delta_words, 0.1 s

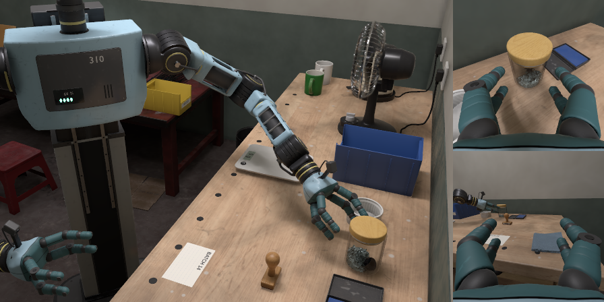R -293 611 643, 98 -11 -19, -19 1 -98, 98, tips 19 -57 131, 19 57 131, -19 58 131, -19 -58 131. L 284 648 818, 51 46 -73, -82 0 -57, 78, tips 19 49 133, 19 -45 134, -19 -45 134, -19 45 134. Camera 1527, 0 49 87, 100 -1 0

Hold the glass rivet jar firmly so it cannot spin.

R right 0 tipaway 0t500500500i500500500m500500500r500500500 L right 16 down 20 near 24 tipnear 5 tipright 4 close 4t500507498i500489497m500489497r500511497
